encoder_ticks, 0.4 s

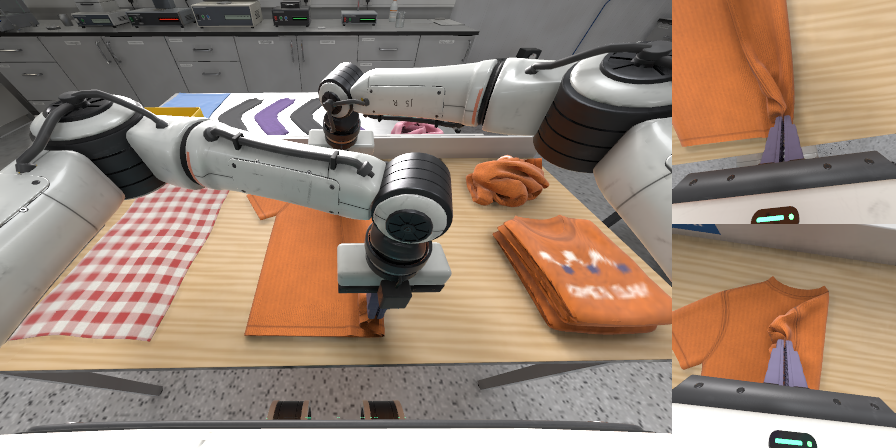R joints 102 4 -108 63 -85 72 -121, 609 -10 50, 27 0 -96, -1 -100 -1, 3. L joints 94 1 -91 108 93 -88 107, 293 -69 37, 0 -1 -100, 1 -100 1, 3. Torso joints 261. Base. Head 0 49. Camera 148 0 427, 66 0 -75, 0 -100 0
3206,2095,818,2762,1085,2865,673,3,3114,2060,1014,3276,3105,1052,3266,3,261,0,0,2048,2047,2603

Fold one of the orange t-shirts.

3248,2140,840,2774,1115,2914,658,4,3131,2042,1046,3257,3128,1039,3268,4,261,0,0,2048,2048,2603
